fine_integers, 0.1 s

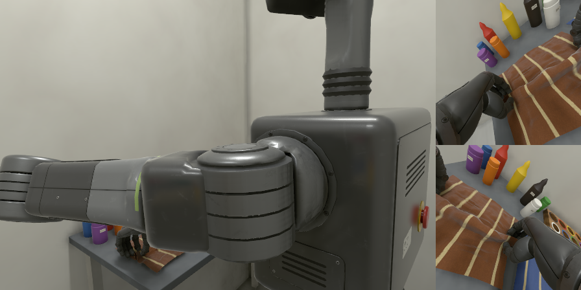R 554 -134 14, 2 6 -100, 99 10 2, 12, tips 18 43 118, 20 64 123, 4 77 124, -13 76 122, -27 78 109. L 537 69 13, 2 -6 -100, -100 -9 -2, 11, tips 18 -43 118, 21 -63 123, 4 -74 124, -13 -75 122, -27 -77 109. Base. Camera -144 422 448, 69 -70 -16, -71 -70 -3
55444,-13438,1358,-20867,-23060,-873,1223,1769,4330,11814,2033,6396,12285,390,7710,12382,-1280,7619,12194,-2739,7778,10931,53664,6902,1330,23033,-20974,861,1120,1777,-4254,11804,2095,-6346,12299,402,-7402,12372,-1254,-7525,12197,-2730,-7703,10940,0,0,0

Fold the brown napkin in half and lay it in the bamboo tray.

55563,-13405,1154,-20852,-23037,-822,1542,1604,3548,12150,2026,6328,12384,387,7075,12368,-1280,6764,12193,-2735,6959,10932,53803,6967,1210,23016,-20952,819,2020,1618,-3048,12221,2095,-6876,12405,402,-7259,12421,-1254,-7380,12196,-2728,-7581,10940,-12,0,0
